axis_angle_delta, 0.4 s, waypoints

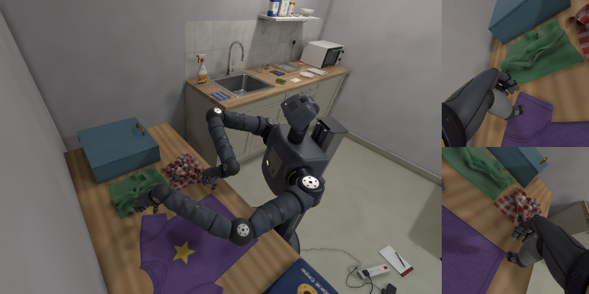R 435 4 879, 0 -1 -100, 62 -79 1, 34, tips 15 23 125, 21 71 126, 4 71 125, -12 72 122, -28 74 109. L 711 107 877, -1 0 -100, -76 65 0, 34, tips 15 -23 125, 21 -71 126, 4 -71 125, -12 -72 122, -28 -74 109. Base. Camera 571 696 1690, -19 -76 -62, -98 18 9

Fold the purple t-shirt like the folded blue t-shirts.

right position: -1.3 2.2 -4.2; rotation: 0.11 -0.02 -0.99 4.3; thumb: 0.0 0.0 0.0; index: 0.0 0.0 0.0; middle: 0.0 0.0 0.1; ring: 0.0 0.1 0.0; little: 0.0 0.0 0.0
left position: 1.2 0.1 -4.0; rotation: 0.05 0.00 -1.00 3.6; thumb: 0.0 0.0 0.0; index: 0.0 0.0 0.0; middle: 0.0 0.0 0.1; ring: 0.0 0.0 0.0; little: 0.0 0.0 0.0
base: 0.0 0.0 0.0
